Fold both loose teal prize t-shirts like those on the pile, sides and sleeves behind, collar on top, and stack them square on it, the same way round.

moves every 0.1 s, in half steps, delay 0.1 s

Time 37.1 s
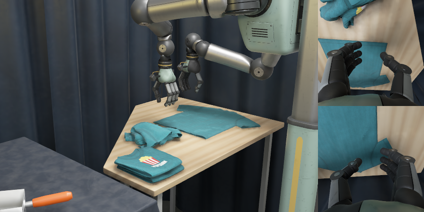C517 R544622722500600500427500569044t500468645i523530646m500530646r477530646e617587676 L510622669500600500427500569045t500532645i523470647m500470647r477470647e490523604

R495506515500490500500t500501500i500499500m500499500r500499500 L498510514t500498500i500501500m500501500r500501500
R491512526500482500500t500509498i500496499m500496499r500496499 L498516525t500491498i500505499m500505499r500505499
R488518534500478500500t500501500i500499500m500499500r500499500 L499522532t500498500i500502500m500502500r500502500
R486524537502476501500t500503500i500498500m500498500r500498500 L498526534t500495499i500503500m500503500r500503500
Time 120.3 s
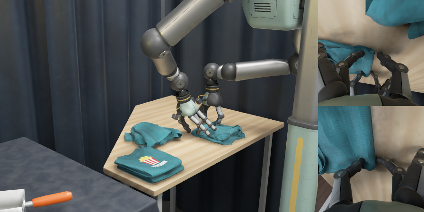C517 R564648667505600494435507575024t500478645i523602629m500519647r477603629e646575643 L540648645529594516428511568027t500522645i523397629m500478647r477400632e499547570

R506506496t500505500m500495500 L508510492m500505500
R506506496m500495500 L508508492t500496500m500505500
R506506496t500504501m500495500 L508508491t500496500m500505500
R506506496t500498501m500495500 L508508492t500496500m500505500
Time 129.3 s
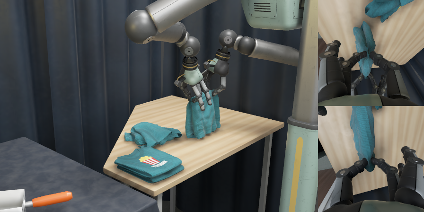C517 R558608659475597504432479570003t500485643i523577645m500505646r477578645e660574649 L535608636507593536427480566003t500505644i523422645m500484646r477422645e488530548

R476460500501498507500 L479458498506500507500
R476456500501498507500 L478456499506500507500
R477456503501498507500 L478456501506500507500
R475458507502498505500 L477458503508502508500
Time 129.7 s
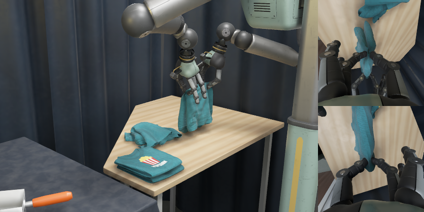C517 R553600659470595504432476569003t500485643i523577645m500505646r477578645e655575651 L530600636504592539428475565003t500505644i523422645m500484646r477422645e486526545

R475460507502498505500 L476460505506502507500
R475462507500500504500 L477462508506500507500
R479466508500500504500 L479466508506500507500
R481468509500498504500 L482470505504502506500
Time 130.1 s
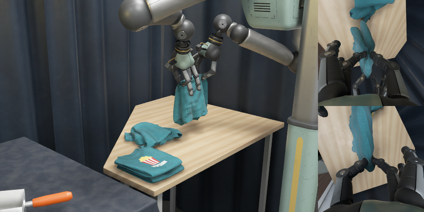C517 R546591661466594505433472569003t500485643i523577645m500505646r477578645e646575652 L524591637499590544430468564003t500505644i523422645m500484646r477422645e484520542

R482472505500498504500 L484472506504502506500
R484474506500500504500 L484474506
R487478505501500503500 L488480503503500503500
R494486504 L494486504
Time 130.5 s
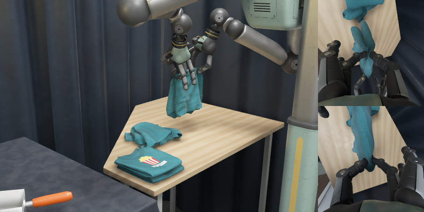C517 R542585662463593505433470568003t500485643i523577645m500505646r477578645e640576652 L519585638496588546432464564003t500505644i523422645m500484646r477422645e483517541

hold
hold
hold
L503500499
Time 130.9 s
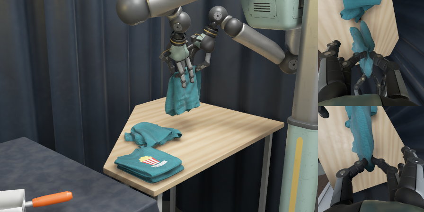C517 R541584663463593505433470568003t500485643i523577645m500505646r477578645e640576652 L519584639496588547432463563003t500505644i523422645m500484646r477422645e483517542

R503498499
hold
hold
hold
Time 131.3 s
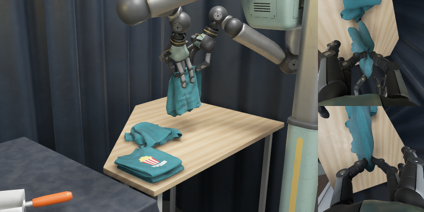C517 R541584662463593505433470568003t500485643i523577645m500505646r477578645e640576652 L519584639496588547432463564003t500505644i523422645m500484646r477422645e483517541

hold
hold
hold
hold
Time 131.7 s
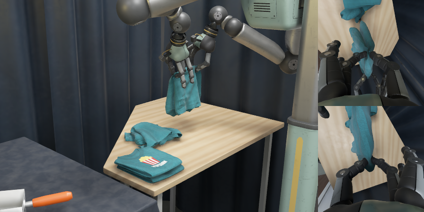C517 R541584662463593505433470568003t500485643i523577645m500505646r477578645e640576652 L519584639496588547432463564003t500505644i523422645m500484646r477422645e483517541

hold
hold
hold
hold
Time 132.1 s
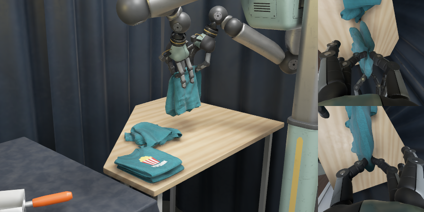C517 R541584662463593505433470568003t500485643i523577645m500505646r477578645e640576652 L519584639496588547432463564003t500505644i523422645m500484646r477422645e483517541

hold
hold
hold
hold
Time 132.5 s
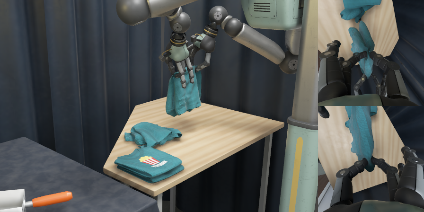C517 R541584662463593505433470568003t500485643i523577645m500505646r477578645e640576652 L519584639496588547432463564003t500505644i523422645m500484646r477422645e483517541

hold
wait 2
B498505500
B494514500
B488526500
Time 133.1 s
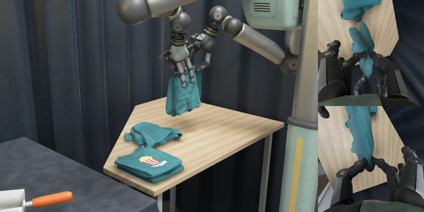C517 R541584662463593505433470568003t500485643i523577645m500505646r477578645e639576649 L519584638495588547432463564003t500505644i523422645m500484646r477422645e482517539

B483538501
B479547501
B476553501
B475556501
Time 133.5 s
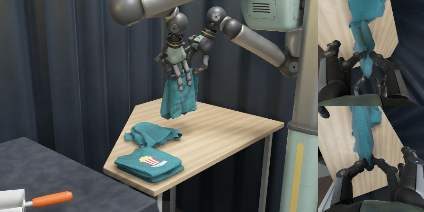C517 R535584643463593505433470568003t500485643i523577645m500505646r477578645e633575629 L513584619495588547432463563003t500505644i523422645m500484646r477422645e476517517

L502498501 B475555500
B476554500
B478548501
B481542501
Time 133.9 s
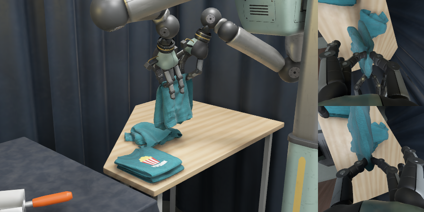C517 R527584617463593505433470568003t500485643i523577645m500505646r477578645e625576604 L504584593495588547432463563003t500505644i523422645m500484646r477422645e469517493

B486532500
B490522500
B496509500
hold
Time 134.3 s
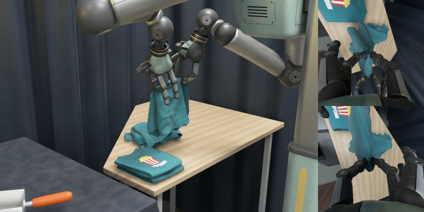C517 R522584603464593506433470568003t500485643i523577645m500505646r477578645e622576593 L500584579496588547432463563003t500505644i523422645m500484646r477422645e465517483

hold
hold
hold
hold
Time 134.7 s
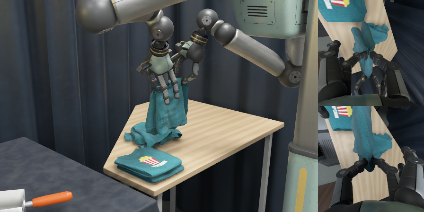C517 R523584605463593505433470568003t500485643i523577645m500505646r477578645e622576594 L501584581495588547432463563003t500505644i523422645m500484646r477422645e465517483

hold
hold
hold
hold
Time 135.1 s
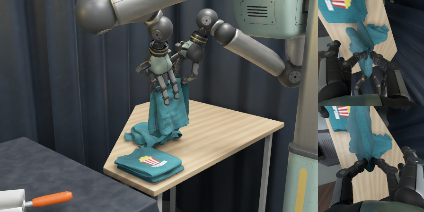C517 R523584604463593505433470568003t500485643i523577645m500505646r477578645e621576594 L500584580495588547432463563003t500505644i523422645m500484646r477422645e465517482

hold
hold
hold
L503498499
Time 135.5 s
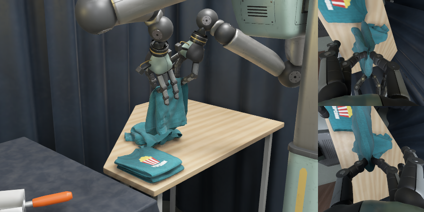C517 R523584604463593505433470568003t500485643i523577645m500505646r477578645e621576594 L500584580495588547432463563003t500505644i523422645m500484646r477422645e465517482

hold
hold
hold
hold
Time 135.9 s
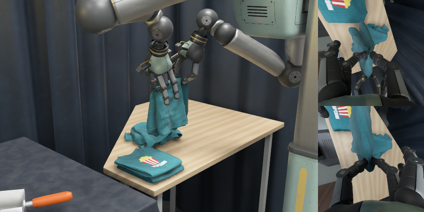C517 R523584604463593505433470568003t500485643i523577645m500505646r477578645e621576594 L500584580495588547432463563003t500505644i523422645m500485646r477422645e465517482

hold
hold
hold
hold
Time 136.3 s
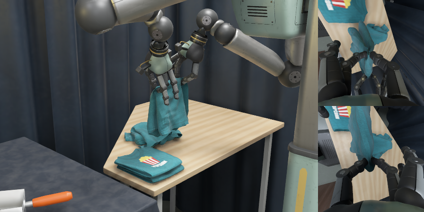C517 R523584604463593505433470568003t500485643i523577645m500505646r477578645e621576594 L500584580495588547432463563003t500505644i523422645m500485646r477422645e465517482

hold
hold
hold
hold
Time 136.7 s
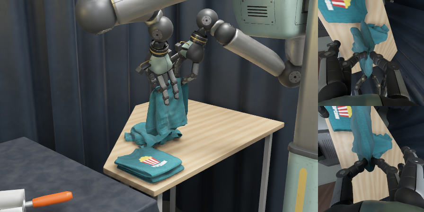C517 R523584604463593505433470568003t500485643i523577645m500505646r477578645e621576594 L500584580495588547432463563003t500505644i523422645m500485646r477422645e465517482

hold
hold
R492498492502500501500 L491498492
R479498482504500500500 L479498482
